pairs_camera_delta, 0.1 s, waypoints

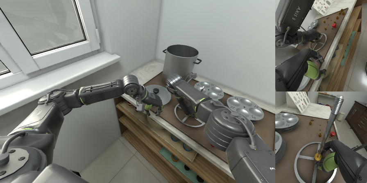R 301 109 656, 31 48 82, 49 66 -57, 32, tips 15 23 124, 24 71 126, 6 70 125, -10 41 60, -22 40 54. L 78 113 598, 0 73 68, -98 13 -14, 24, tips 15 -27 124, 24 -66 125, 6 -66 125, -10 -40 66, -21 -39 60. Base. Camera 1437, 0 -73 -68

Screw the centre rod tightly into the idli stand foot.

R: position x=+0 y=+0 z=+0 rotation rx=-0.1 ry=-4.6 rz=-4.4 grip=-1 thumb thumb_x=+0 thumb_y=+0 thumb_z=+0 index index_x=+0 index_y=+0 index_z=+0 middle middle_x=+1 middle_y=+0 middle_z=+1 ring ring_x=+0 ring_y=-2 ring_z=+5 little little_x=+1 little_y=-1 little_z=+5 | L: position x=+1 y=+0 z=+0 rotation rx=+0.0 ry=-0.1 rz=+0.1 grip=+1 thumb thumb_x=+0 thumb_y=+0 thumb_z=+0 index index_x=+0 index_y=+0 index_z=+0 middle middle_x=+1 middle_y=+0 middle_z=+0 ring ring_x=+0 ring_y=+0 ring_z=+0 little little_x=+0 little_y=+0 little_z=+0 | base forward=+0 left=+0 turn_left=+0.0
